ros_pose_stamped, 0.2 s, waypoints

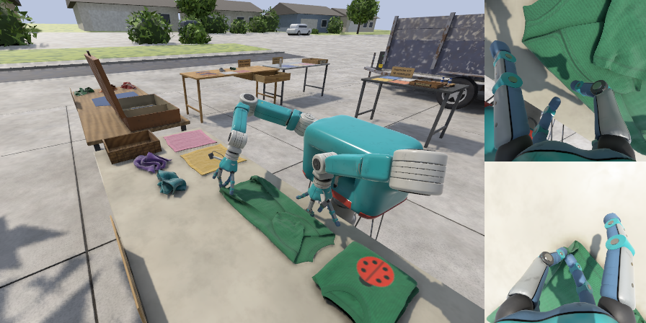R 552 -228 55, 40 6 -92, -91 -11 -40, 0, tips 0 -5 125, 75 0 122, 0 8 124, -75 0 122. L 303 97 47, 0 0 -100, 99 14 0, 26, tips 0 20 123, 92 0 112, 0 -20 123, -93 0 111. Base. Camera 862 562 640, -40 -78 -49, -89 46 -1
right_pose: {position: {x: 0.5516, y: -0.2276, z: 0.0548}, orientation: {x: -0.734, y: 0.648, z: -0.133, w: 0.157}}
right_gripper: {position: 0.0001}
right_thumb: {thumb_x: 0.0000, thumb_y: -0.0053, thumb_z: 0.1251}
right_index: {index_x: 0.0753, index_y: 0.0000, index_z: 0.1221}
right_middle: {middle_x: 0.0000, middle_y: 0.0082, middle_z: 0.1245}
right_ring: {ring_x: -0.0750, ring_y: 0.0000, ring_z: 0.1221}
left_pose: {position: {x: 0.3034, y: 0.0974, z: 0.0473}, orientation: {x: -0.657, y: -0.753, z: 0.000, w: 0.001}}
left_gripper: {position: 0.0264}
left_thumb: {thumb_x: 0.0000, thumb_y: 0.0202, thumb_z: 0.1228}
left_index: {index_x: 0.0920, index_y: 0.0000, index_z: 0.1122}
left_middle: {middle_x: 0.0000, middle_y: -0.0196, middle_z: 0.1230}
left_ring: {ring_x: -0.0933, ring_y: 0.0000, ring_z: 0.1111}
base: {forward: 0.0000, left: 0.0000, turn_left: 0.000}

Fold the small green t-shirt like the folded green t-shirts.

right_pose: {position: {x: 0.5446, y: -0.2305, z: 0.0536}, orientation: {x: -0.727, y: 0.642, z: -0.159, w: 0.185}}
right_gripper: {position: 0.0000}
right_thumb: {thumb_x: 0.0000, thumb_y: 0.0133, thumb_z: 0.1139}
right_index: {index_x: 0.0752, index_y: 0.0000, index_z: 0.1222}
right_middle: {middle_x: 0.0000, middle_y: -0.0156, middle_z: 0.1094}
right_ring: {ring_x: -0.0749, ring_y: 0.0000, ring_z: 0.1223}
left_pose: {position: {x: 0.3033, y: 0.0972, z: 0.0472}, orientation: {x: -0.658, y: -0.753, z: 0.000, w: 0.001}}
left_gripper: {position: 0.0263}
left_thumb: {thumb_x: 0.0000, thumb_y: 0.0201, thumb_z: 0.1227}
left_index: {index_x: 0.0960, index_y: 0.0000, index_z: 0.1083}
left_middle: {middle_x: 0.0000, middle_y: -0.0195, middle_z: 0.1230}
left_ring: {ring_x: -0.0965, ring_y: 0.0000, ring_z: 0.1081}
base: {forward: 0.0001, left: 0.0000, turn_left: 0.000}
